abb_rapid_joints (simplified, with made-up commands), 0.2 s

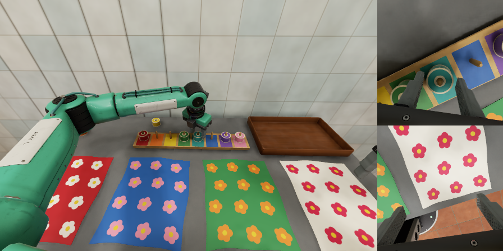R joints 139 76 -121 123 -72 98 -135, 426 -390 211, 0 0 -100, 0 -100 0, 110. L joints 87 27 -88 91 79 -82 38, 657 79 57, 18 -7 -98, -45 -90 -2, 49. Torso joints 522. Base. Head 11 39. Camera 139 16 524, 76 15 -63, 20 -98 0
T_ROB_R: MoveAbsJ [139.1,76.2,-121.0,123.0,-71.7,98.4,-134.9], v10, fine, tool0;
T_ROB_R: g_MoveTo 110.0;
T_ROB_L: MoveAbsJ [86.6,27.4,-88.0,91.2,79.2,-82.4,37.6], v10, fine, tool0;
T_ROB_L: g_MoveTo 49.2;
Set_torso [522.0];
Set_base [0.0,0.0,0.0];
Set_head [11.5,39.1];

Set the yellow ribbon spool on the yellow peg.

T_ROB_R: MoveAbsJ [139.2,76.1,-120.9,122.9,-71.6,98.5,-134.9], v10, fine, tool0;
T_ROB_L: MoveAbsJ [89.2,27.4,-87.8,91.0,81.5,-83.8,37.4], v150, fine, tool0;
Set_torso [521.0];
Set_base [0.0,-0.2,0.0];
